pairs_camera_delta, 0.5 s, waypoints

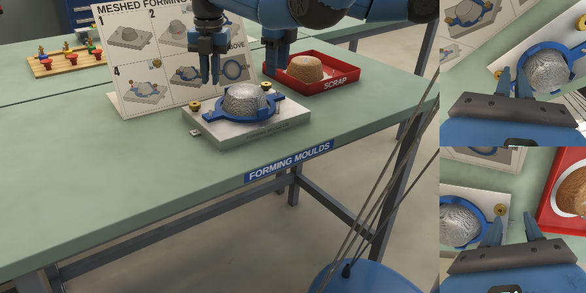R 157 -217 1032, 2 83 55, 64 -43 63, 46. L -23 -172 946, 2 83 55, 97 12 -21, 15. Base. Camera 478, -2 -84 -55

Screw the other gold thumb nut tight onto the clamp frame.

R: position x=-28 y=+10 z=-8 rotation rx=-0.3 ry=-3.9 rz=-2.5 | L: position x=-39 y=+19 z=-23 rotation rx=-1.1 ry=-32.0 rz=-20.9 | base forward=+0 left=+0 turn_left=+0.0
